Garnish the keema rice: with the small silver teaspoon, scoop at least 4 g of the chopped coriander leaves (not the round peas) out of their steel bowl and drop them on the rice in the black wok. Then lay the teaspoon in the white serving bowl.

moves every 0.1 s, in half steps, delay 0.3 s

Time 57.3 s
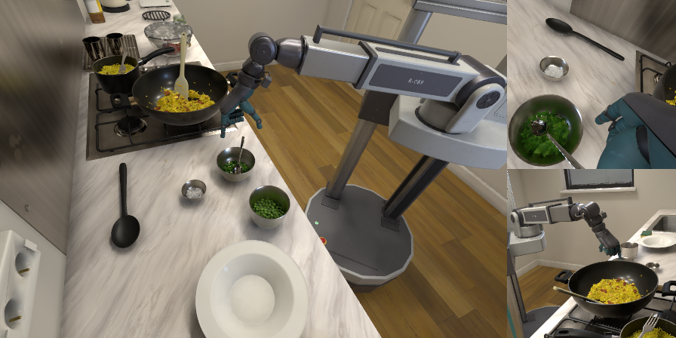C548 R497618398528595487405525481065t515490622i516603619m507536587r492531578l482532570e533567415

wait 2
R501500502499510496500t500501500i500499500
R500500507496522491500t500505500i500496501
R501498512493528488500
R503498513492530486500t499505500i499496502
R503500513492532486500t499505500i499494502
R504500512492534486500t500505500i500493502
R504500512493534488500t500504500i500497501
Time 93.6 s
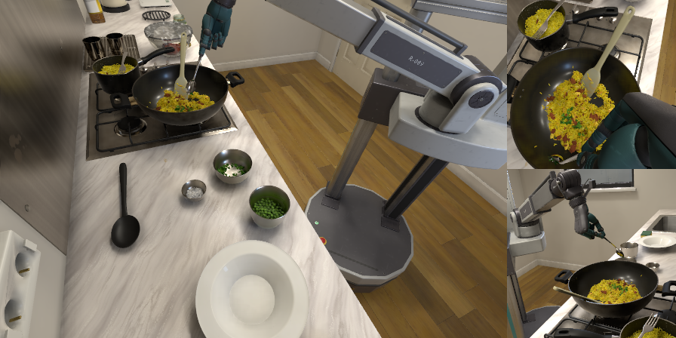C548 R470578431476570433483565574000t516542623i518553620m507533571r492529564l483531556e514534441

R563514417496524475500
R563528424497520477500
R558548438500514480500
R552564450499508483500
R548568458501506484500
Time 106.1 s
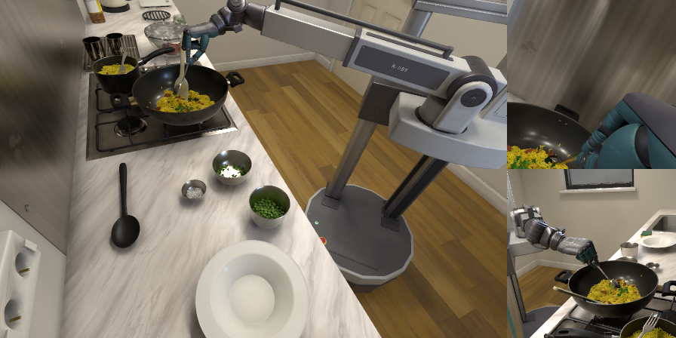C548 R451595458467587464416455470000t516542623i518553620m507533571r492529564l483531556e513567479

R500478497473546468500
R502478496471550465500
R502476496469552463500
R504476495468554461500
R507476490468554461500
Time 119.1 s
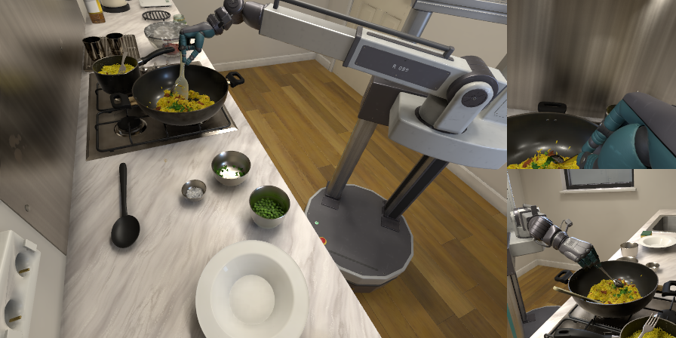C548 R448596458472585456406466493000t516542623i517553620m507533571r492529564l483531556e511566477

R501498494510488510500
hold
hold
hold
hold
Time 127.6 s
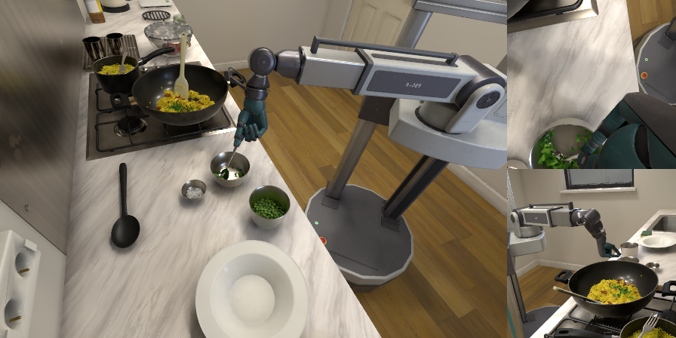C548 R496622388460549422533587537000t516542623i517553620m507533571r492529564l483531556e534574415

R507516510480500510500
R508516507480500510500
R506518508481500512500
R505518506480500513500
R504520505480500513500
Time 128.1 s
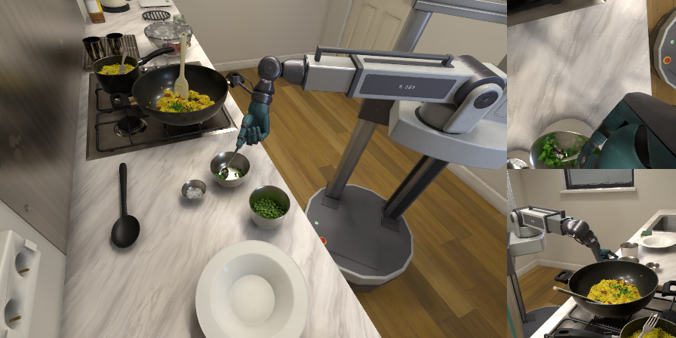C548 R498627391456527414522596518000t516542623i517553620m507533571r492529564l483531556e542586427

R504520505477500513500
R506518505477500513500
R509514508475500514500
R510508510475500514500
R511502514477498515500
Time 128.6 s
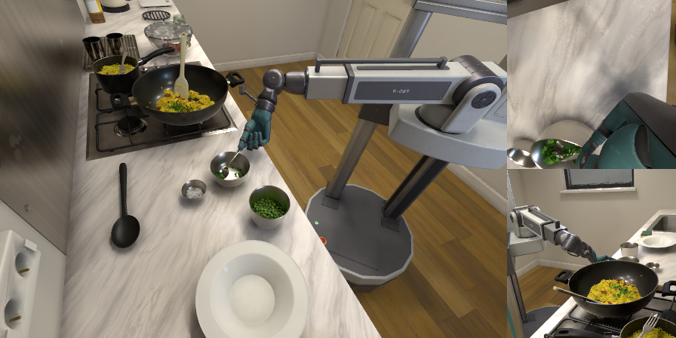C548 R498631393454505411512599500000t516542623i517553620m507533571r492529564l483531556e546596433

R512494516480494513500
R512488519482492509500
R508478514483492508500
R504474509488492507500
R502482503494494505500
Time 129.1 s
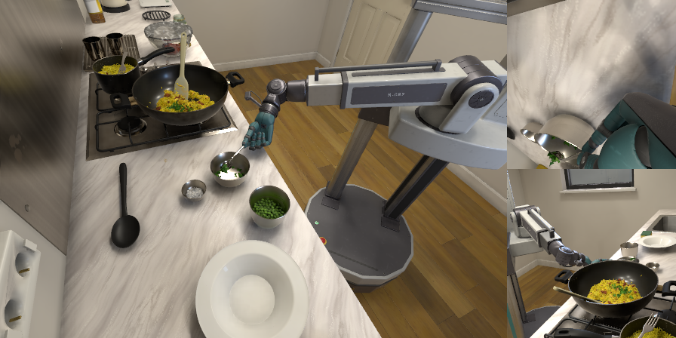C548 R501630397457480412500598478000t516542623i517553620m507533571r492529564l483531556e551607441

hold
hold
hold
hold
hold
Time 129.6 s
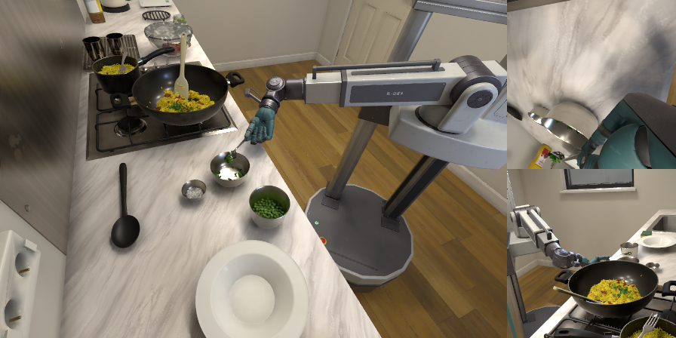C548 R503626399462472412497595470000t516542623i517553620m507533571r492529564l483531556e550608445

hold
hold
hold
hold
hold
hold
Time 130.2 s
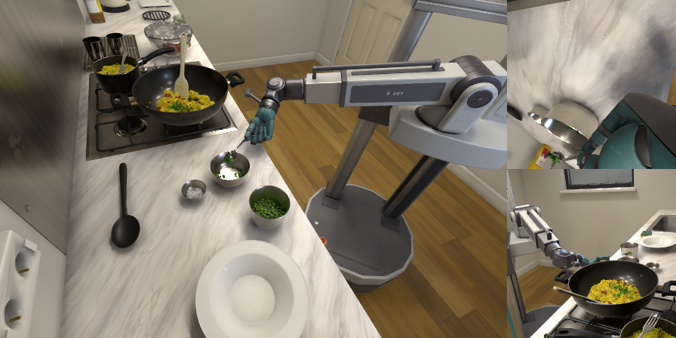C548 R503626399462472412497595470000t516542623i517553620m507533571r492529564l483531556e550608445

hold
R500474503502502499500
R499446506500504497500
R499430508502506496500
R497422512502506496500
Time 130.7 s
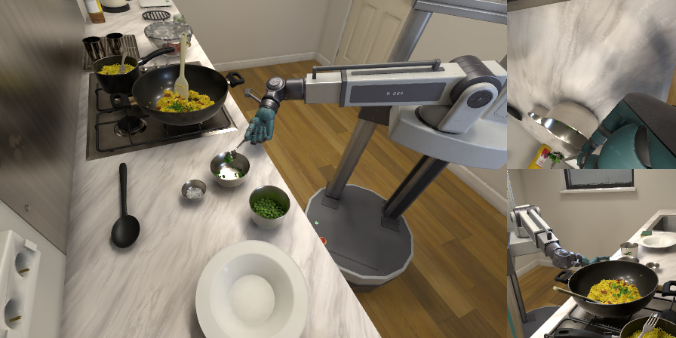C548 R502624399462472412497596471000t516542623i517553620m507533571r492529564l483531556e550606446

R491422522503508498500
R483424533503508498500
R472426546505510496500
R465432557505512496500
R461438565505512496500
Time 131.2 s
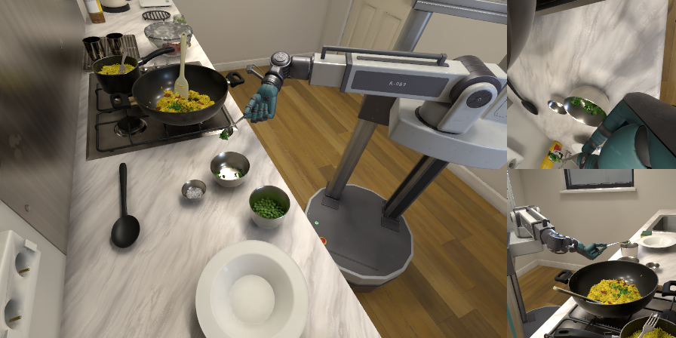C548 R501606404456476414499596474000t516542623i517553620m507533571r492529564l483531556e551591447

R461446568506512495500
R456464571506512495500
R453482574506510498500
R451494575506508498500
R451500575506510495500i503483492
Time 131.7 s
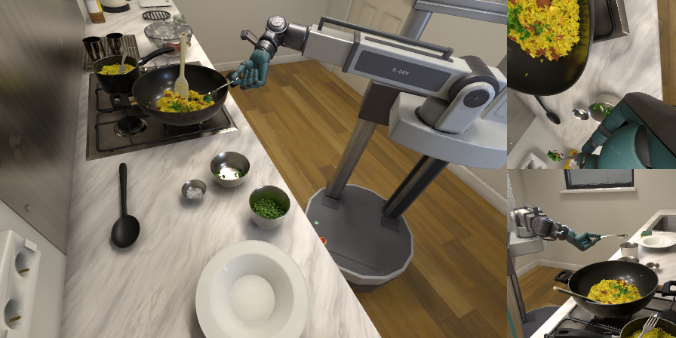C548 R489589424445484418501598480000t516542623i517553620m507533571r492529564l483531556e543571461

R451502575506510495500
R450502576506508495500
R450502576509508496500
R450504573515508493500
R453512561531504491500
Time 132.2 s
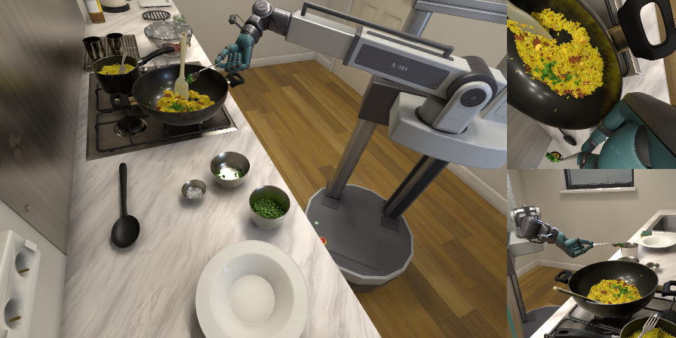C548 R475589446439491422504599486000t516543622i518554620m507533571r492529564l483531556e531568478

R456520548548498491500
R463520531557488499500i502481492
R473514513560478512500
R482508503557468525500
R489504498551462531500
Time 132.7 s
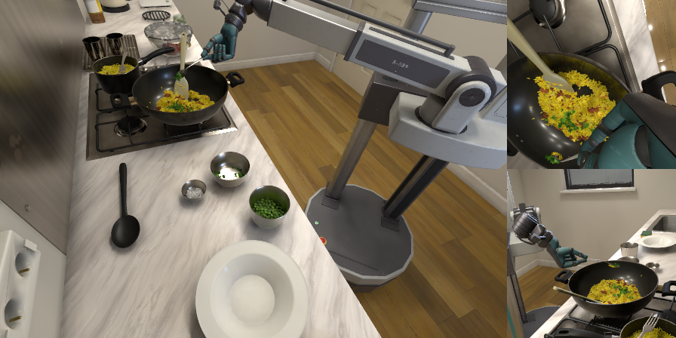C548 R463593462438516423509599514000t516543622i518554620m507533571r492529564l483531556e519562485

R491502494547460535500
R492500493546460538500
R492498493546460538500
R491498494547460535500
R492498493544458534500
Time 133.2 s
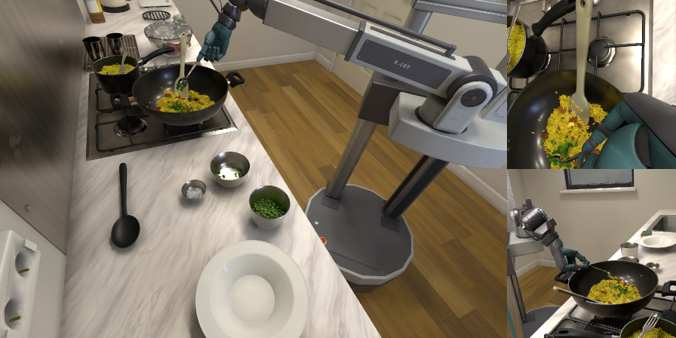C548 R459596463458543420467574558000t516543622i518554621m507533571r492529564l483531556e516559478

R494498492542458536500
R497496492542456536500
R497494490539454535500
R497494490539454535500
R497494490539452535500
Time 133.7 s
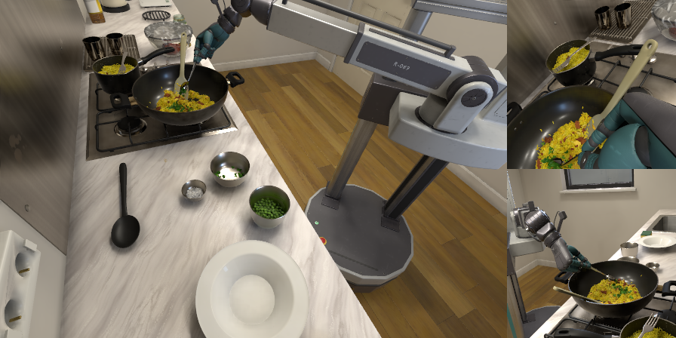C548 R457597463470562428428535560000t516543622i518554621m507533571r492529564l483531556e518562475

R499494488539452535500
R499494488539452535500
R499494488539452535500
R500494490538452534500
R500494490537454532500t506527485i503480491m500499499
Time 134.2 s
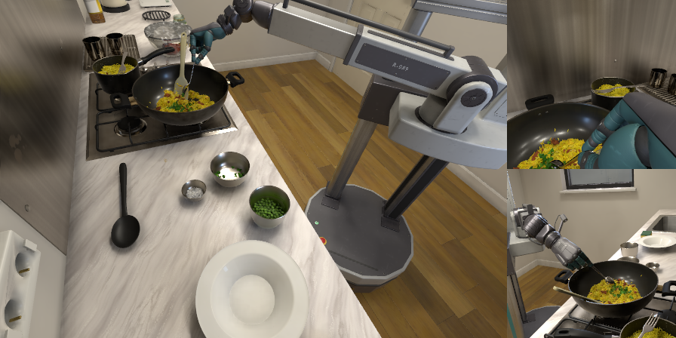C548 R456596461476580445403485520000t516543622i518554621m507533571r492529564l483531556e519565477

R500496490534458532500
R500496490527466525500
R500496493519476518500
R501498494510486510500
hold
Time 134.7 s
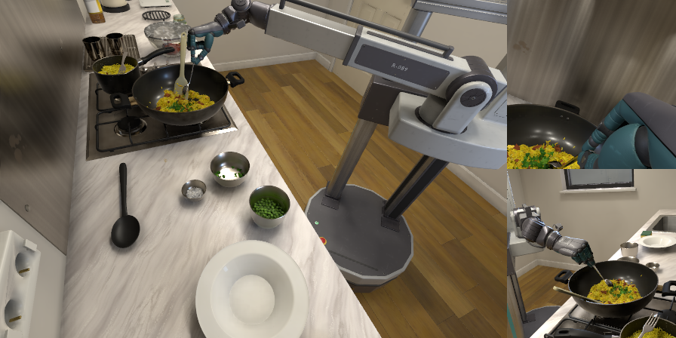C548 R455595459470588462413459472000t516543622i517554621m507533571r492529564l483531556e516567481

hold
hold
hold
hold
R503496498
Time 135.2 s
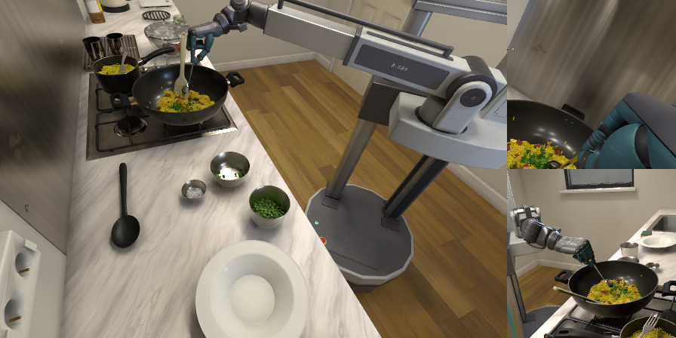C548 R455595459469588464417456465000t516543622i517554621m507533571r492529564l483531556e516567481

hold
R502498496
hold
hold
R500492497493512490500
R500488497484526479500
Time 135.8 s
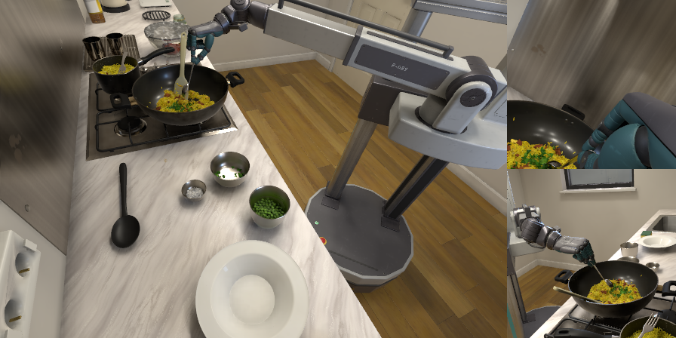C548 R455595459469588464417456465000t516543622i517554621m507533571r492529564l483531556e516567481

R500482497477538473500
R502480496473546468500
R503478498471552465500
R503478498469552463500
R504478495469552463500
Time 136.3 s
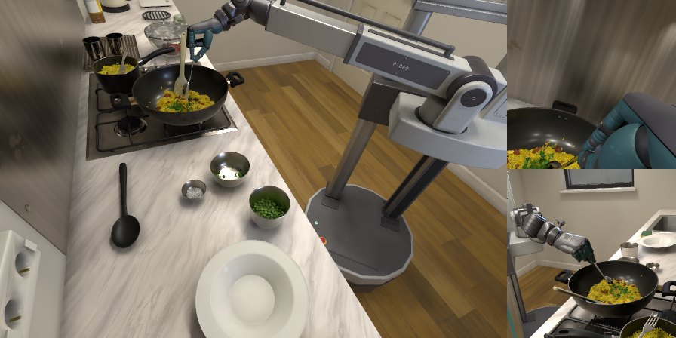C548 R456593459475587457406468490000t516543622i517554621m507533571r492529564l483531556e517563478

R506478491469552463500
R511476484469554463500
R516476475470552460500
R520476467470552460500
R522478466472552461500
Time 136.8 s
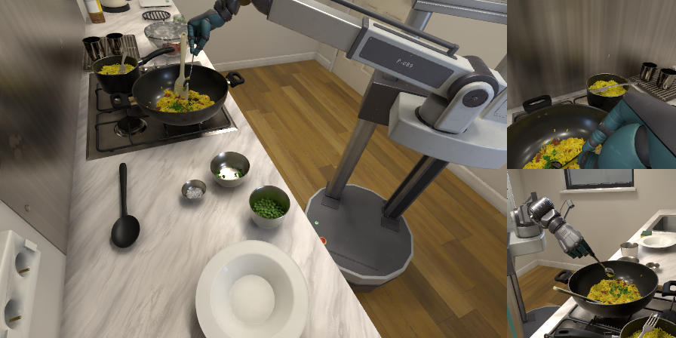C548 R457587457480580443409507542000t516543622i517554621m507533571r492529564l483531556e517553470

R525476461472552461500
R530478454472550461500
R540484434478546464500
R550490417485540467500
R556494405488530471500
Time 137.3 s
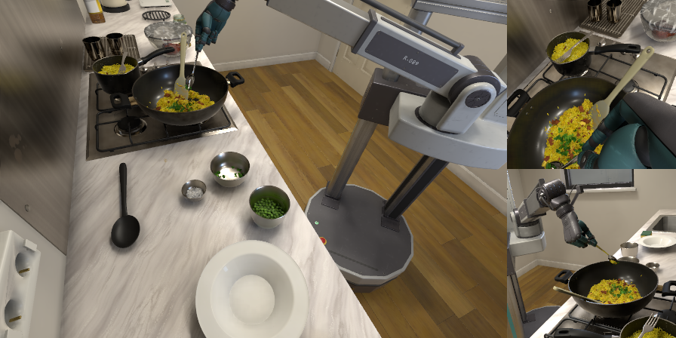C548 R463581448477570433450550570000t516543622i517554621m507533571r492529564l483531556e515541459

R556500402492524476500
R556502402495522476500
R554502403495522476500
R555510408496520478500
R556524412496518478500
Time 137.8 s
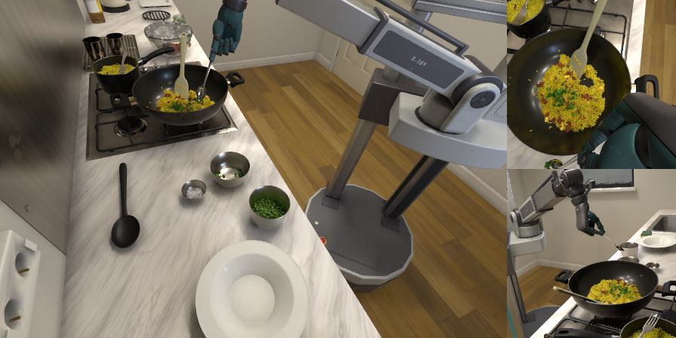C548 R478579423473570434494568573000t516543622i517554621m507533571r492529564l483531556e521534434

R553546427497514480500
R548564441499508483500t506526486
R545570450502504483500
R541568458502504483500
R532554466502504489500
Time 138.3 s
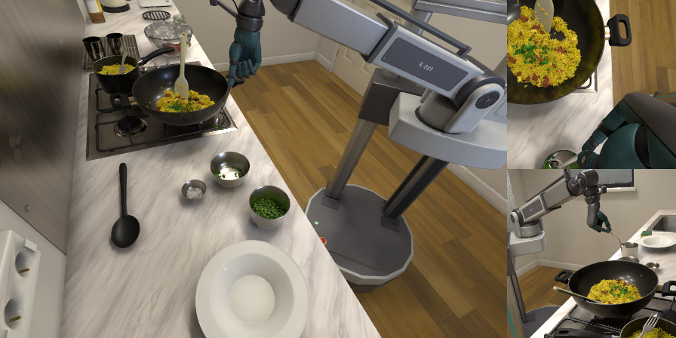C548 R492589403475573437518568571000t516543622i517554620m507533571r492529564l483531556e527541416

R523538475501502492500
R513520485
hold
hold
hold
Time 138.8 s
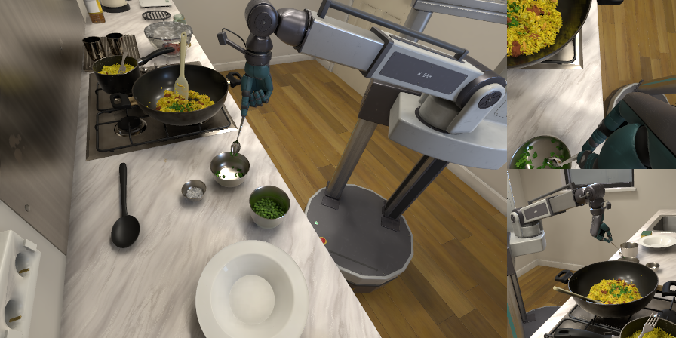C548 R500602396480576439526564572000t517543622i517554620m507533571r492529564l483531556e530551409

hold
hold
R499500498
hold
hold
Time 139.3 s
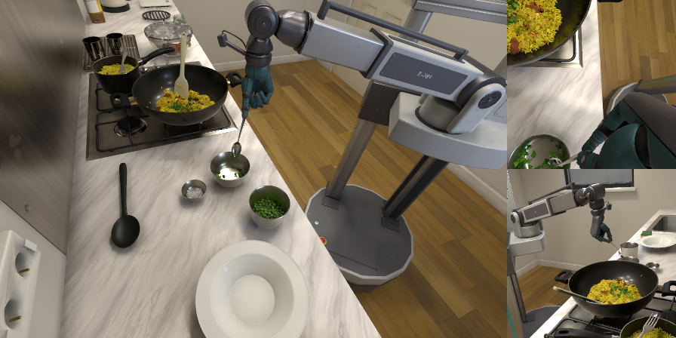C548 R500602396481576438526564572000t517543622i517554620m507533571r492529564l483531556e530551408

hold
Rt504526486i504479491
hold
R501508492505506496500
R499524483510516490500
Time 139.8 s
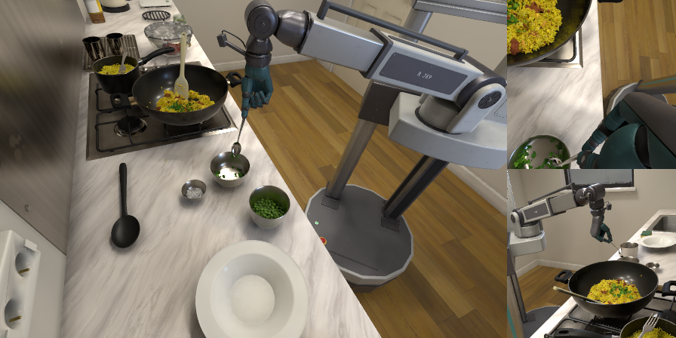C548 R500602396481576438526564572000t517543622i517554620m507533571r492529564l483531556e530551409

R500534477512522486500
R501536479513520485500
R502534486512514489500
R501532494505506494500
R503530500503502498500
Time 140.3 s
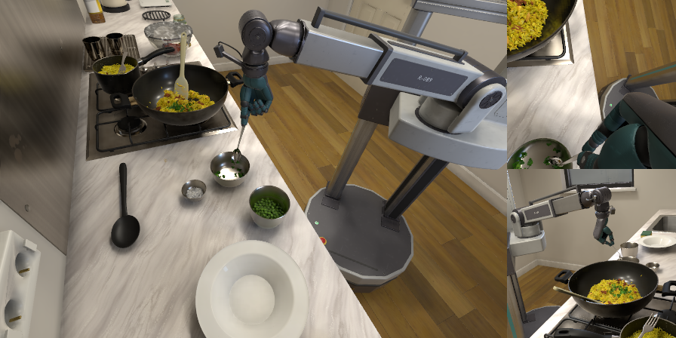C548 R500609393480583448542555572000t516542623i517553620m507533571r492529564l483531556e526556401

R504522502
R505514504
R508510507
R509506508
R510502510
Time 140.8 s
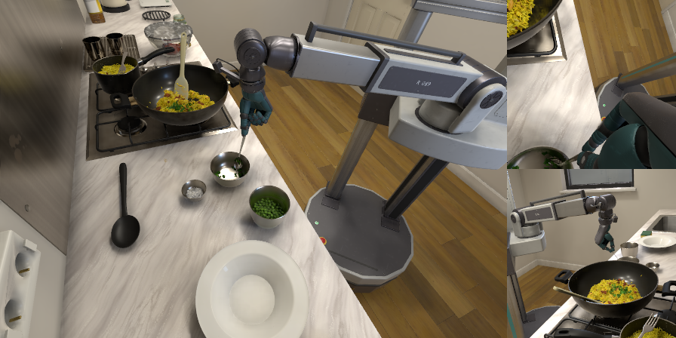C548 R501616393481585451546552572000t516542623i517553620m507533571r492529564l483531556e526562400

R510498510
R510498513
R510500513
R511500512
R508498507
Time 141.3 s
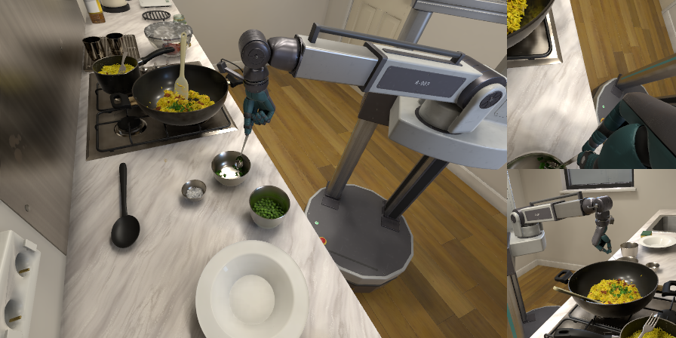C548 R503616396481585451546552572000t516542623i517553620m507533571r492529564l483531556e528563402

R504498502
hold
hold
hold
hold
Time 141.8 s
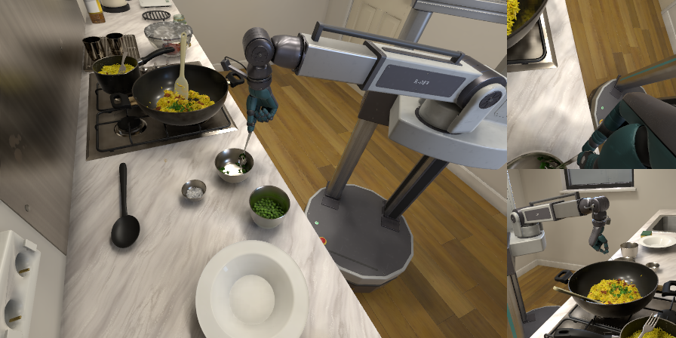C548 R505616399481585451546552572000t516542623i517553620m507533571r492529564l483531556e530563405

hold
hold
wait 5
R503498488502502496500
R509496476505504494500
R512500473499504498500
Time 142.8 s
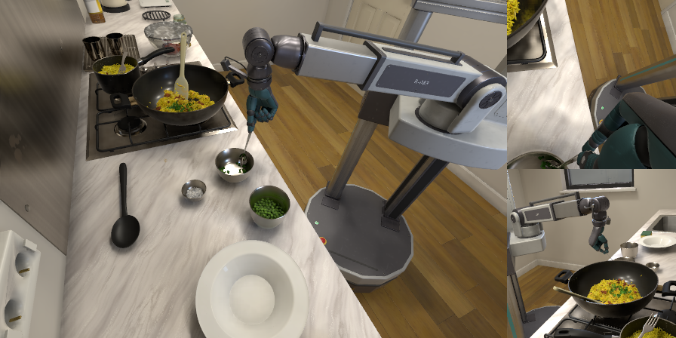C548 R505616399481585451546552572000t516542623i517553620m507533571r492529564l483531556e530563405

R517506477490502503500
R518514481480506507500
R515518481473510511500
R507514480473518508500
R499510478480526503500
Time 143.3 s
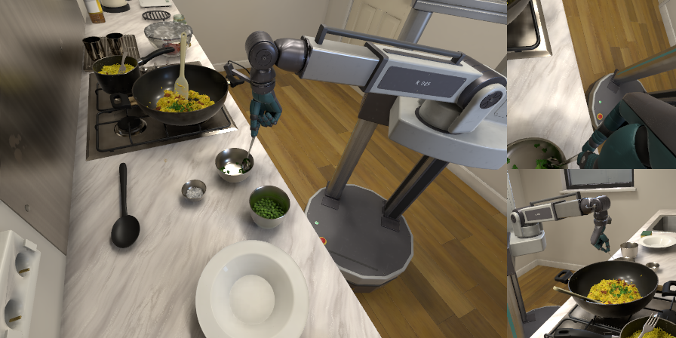C548 R509618393479582447548556567000t516542623i517553620m507533571r492529564l483531556e534564403

R489506483487520500500
R482500493496510498500
R473494511504492499500
R469490521511476502500
R473492523512472503500
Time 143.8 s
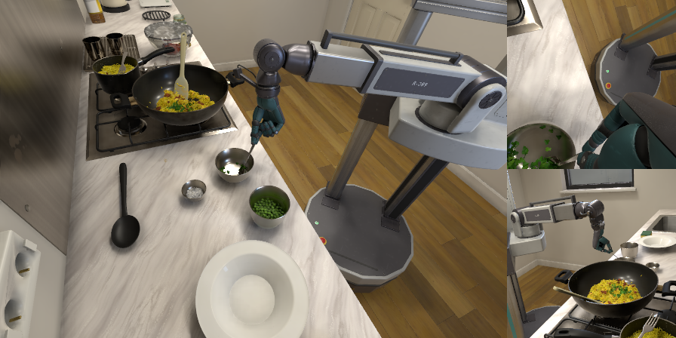C548 R508620389467572439555567549000t516542623i517553620m507533571r492529564l483531556e537567407

R478496517514474505500
R487502503509480506500
R496508488502488506500
R500510477496490508500t503526487
R502506473494490509500
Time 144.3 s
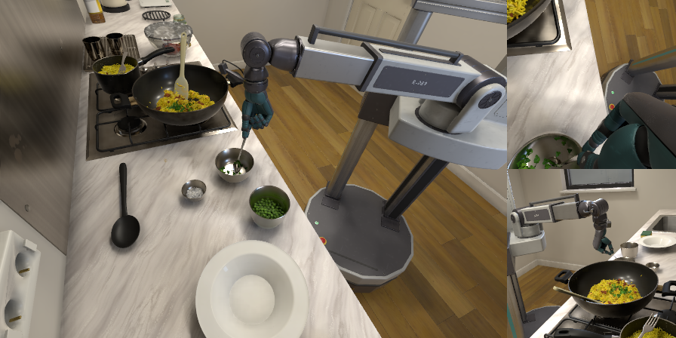C548 R501618394478577440542563565000t516542623i517553620m507533571r492529564l483531556e529565407

R502502473491492512500
R504502479486494511500
R508504494480500510500
R509508506475506507500
R511512512474508505500
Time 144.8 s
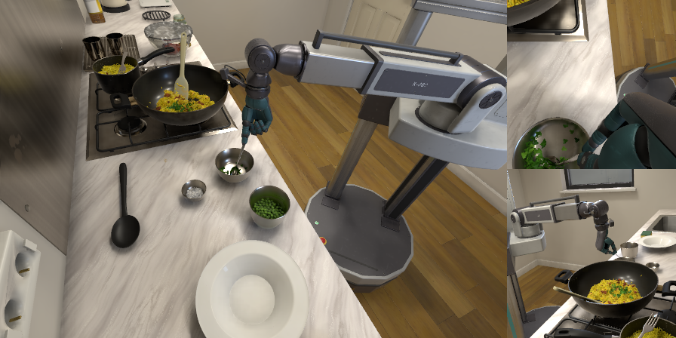C548 R501620388477570433530571564000t516542623i517553620m507533571r492529564l483531556e533568406

R511514512474508505500
R510514510476506505500
R507516510478504504500
R507516510478504504500
R507516510478504507500
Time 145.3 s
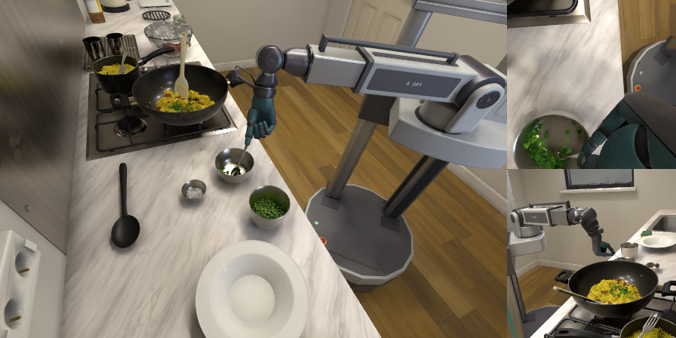C548 R504623390468551420529585543000t516542623i517553620m507533571r492529564l483531556e540575418

R507516510478504507500
R506518508479504506500
R506518508479502506500
R505518506479500509500
R505518506478500511500
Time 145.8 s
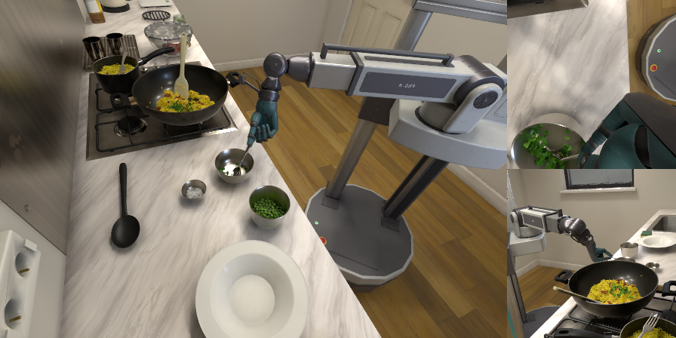C548 R505626393463533413526593525000t516542623i517553620m507533571r492529564l483531556e544582426

R505520506477500513500
R503518508476500511500
R503512510476500511500
R501506514476500511500t505527486
R499502518477500513500
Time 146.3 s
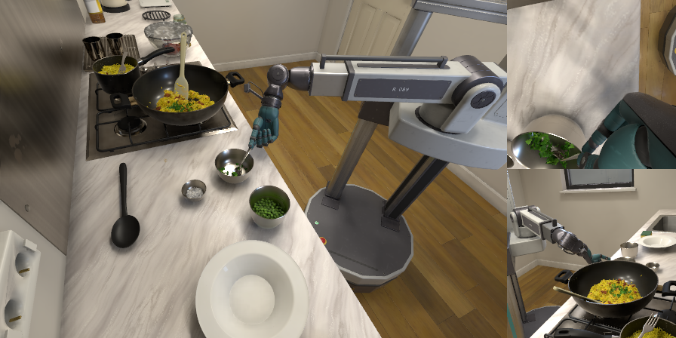C548 R506631395461508408516599502000t515542623i517553620m507533571r492529564l483531556e550596436

R496494521478500511500
R496488521482500509500
R493478518485500507500
R493474513488500507500
R495482506
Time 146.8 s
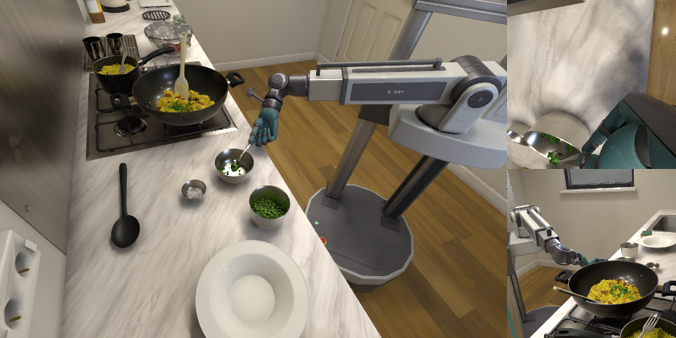C548 R506630400461486409506598482000t516542623i517553620m507533571r492529564l483531556e551604444

hold
hold
hold
hold
hold
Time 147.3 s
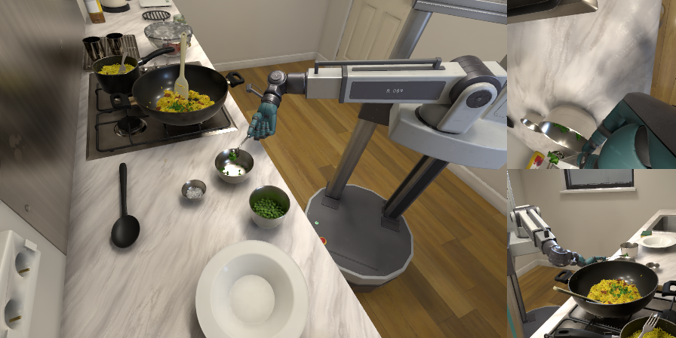C548 R505626403462478410503597475000t516542623i517553620m507533571r492529564l483531556e551605448

hold
hold
hold
R500474500497502500500
R498448504496504501500
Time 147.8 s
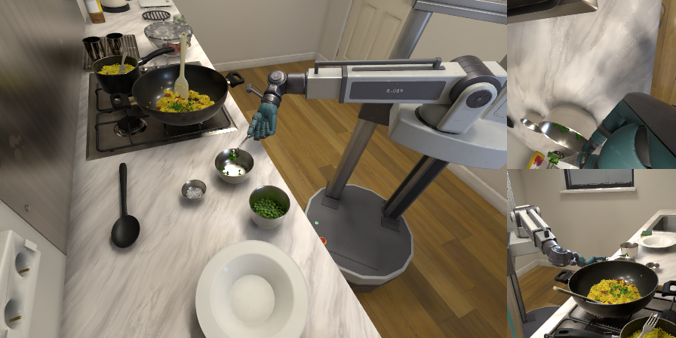C548 R505626403462478410503597475000t516542623i517553620m507533571r492529564l483531556e551605448

R496432508496504501500
R494424512496504501500
R487424520497506500500
R476426531500508500500
R464428542503510498500
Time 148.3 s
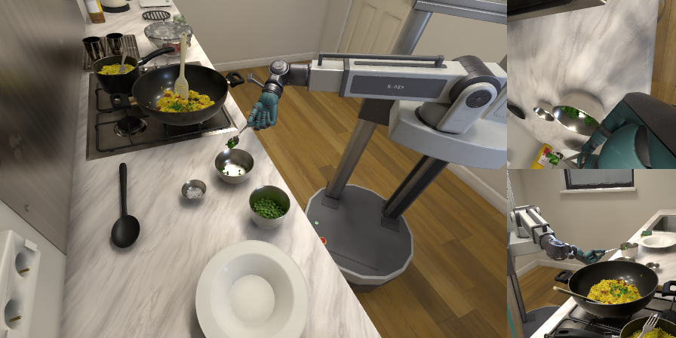C548 R504612405459476412502596472000t516542623i517553620m507533571r492529564l483531556e552594450

R456432551505510496500
R452440556505510496500
R449448562505512496500
R446464564508512497500
R443482566509510496500
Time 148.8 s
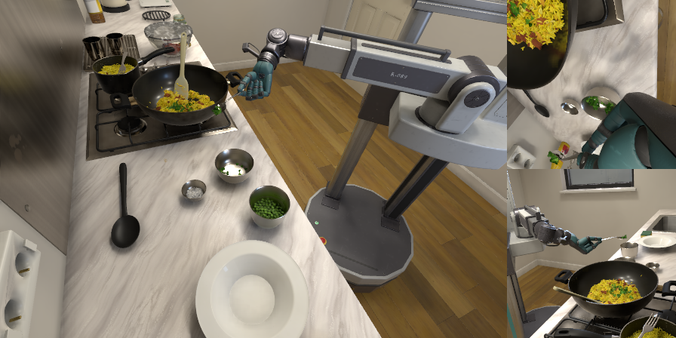C548 R493593418451480415502597476000t516542623i517553620m507533571r492529564l483531556e545577458

R441494568508510494500
R441500568508510494500
R441502568509508496500
R440504566514508495500
R441510558530504493500
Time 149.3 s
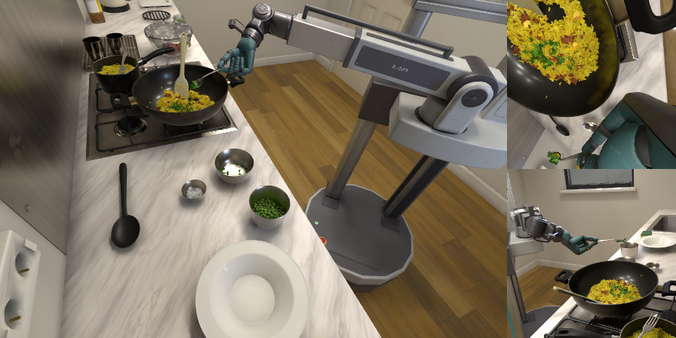C548 R479588435443488419505598482000t516542623i517553620m507533571r492529564l483531556e534569469

R447516546547500492500i504481492
R456518528557490499500
R467516515561480511500
R478508504558470524500
R488502497551464534500
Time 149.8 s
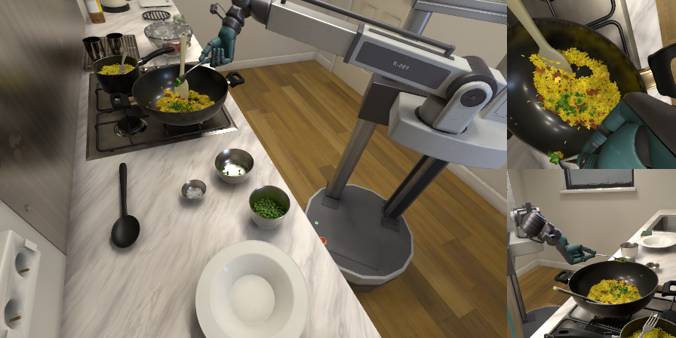C548 R463593452442514420510599510000t516541623i517552620m507533571r492529564l483531556e517562479

R491498494546460538500
R492498493546458538500
R492498493545458539500
R492496493545458539500
R494496492545458539500
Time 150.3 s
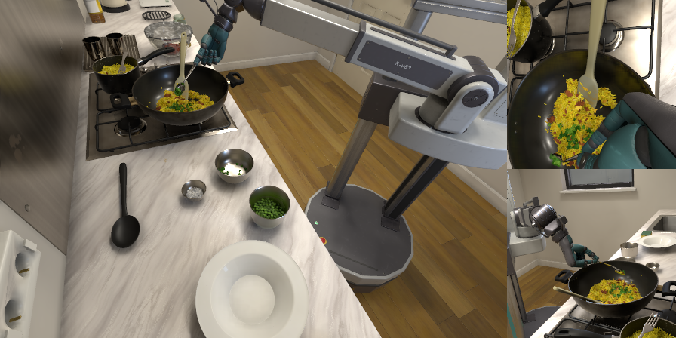C548 R458595454462543418469577556000t516542623i517552620m507533571r492529564l483531556e513558471

R494496492542458538500
R496496491539456538500
R497494490539454538500
R498492491539454538500
R498492491536452538500
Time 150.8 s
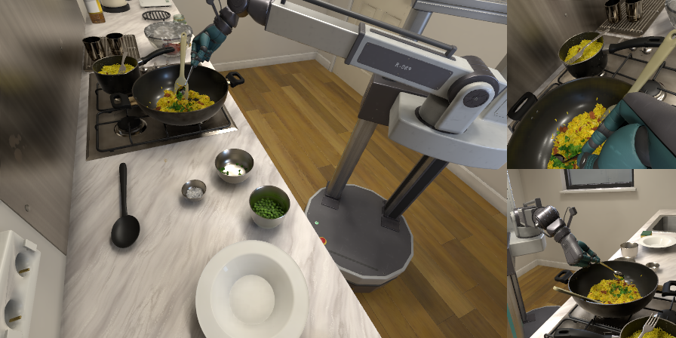C548 R456595452475564427423533555000t516542623i517552620m507533571r492529564l483531556e516561468

R499492488536452538500
R499494488538452536500
R499494488538452536500
R500494487538450536500
R500494487537452535500t504528485i503482492
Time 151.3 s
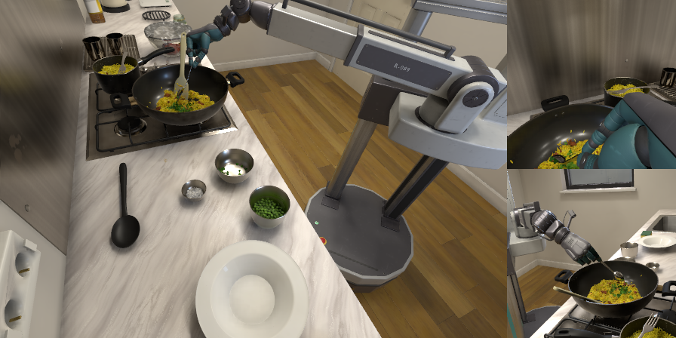C548 R455594451479578441403491523000t516542623i517552620m507533571r492529564l483531556e517563469

R500496490533458533500
R501496492526466528500
R501496494519476518500
R502498496510486510500i502480491
hold
